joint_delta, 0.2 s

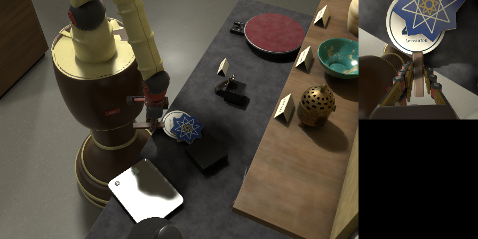R joints -19 3 45 107 1 36 -59, 382 124 38, -18 -5 -98, 96 -23 -16, 23. Torso joints 252. Camera 1221 -54 1167, -58 20 -79, 33 94 -1

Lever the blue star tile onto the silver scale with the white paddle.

R503520492473504509495477
